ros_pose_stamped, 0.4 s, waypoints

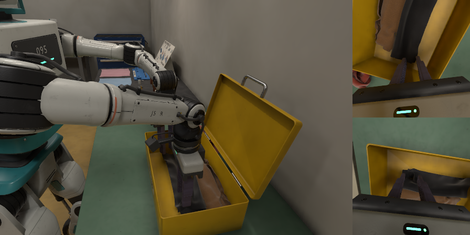R 558 -193 56, 1 0 -100, -22 97 0, 40. L 504 22 57, 4 -3 -100, -76 -65 -1, 31. Base. Camera 521 -600 511, 2 89 -46, 100 -1 3
right_pose: {position: {x: 0.5583, y: -0.1934, z: 0.0557}, orientation: {x: -0.112, y: 0.994, z: 0.001, w: 0.006}}
right_gripper: {position: 0.0403}
left_pose: {position: {x: 0.5045, y: 0.0220, z: 0.0573}, orientation: {x: 0.907, y: -0.420, z: 0.022, w: 0.005}}
left_gripper: {position: 0.0310}
base: {forward: 0.0000, left: 0.0000, turn_left: 0.000}

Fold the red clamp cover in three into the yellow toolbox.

right_pose: {position: {x: 0.5524, y: -0.1948, z: 0.1176}, orientation: {x: -0.113, y: 0.993, z: 0.001, w: 0.020}}
left_pose: {position: {x: 0.4966, y: 0.0179, z: 0.1178}, orientation: {x: 0.920, y: -0.390, z: 0.048, w: 0.004}}
left_gripper: {position: 0.0340}
